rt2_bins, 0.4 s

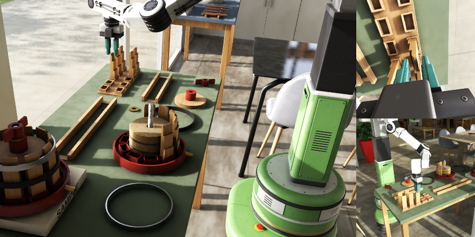R 843 -64 141, 0 0 -100, 100 0 0, 24. Base. Camera 290 1507 692, 13 -88 -47, -98 -18 7

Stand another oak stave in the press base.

0 128 128 116 128 128 128 190 128 128 128
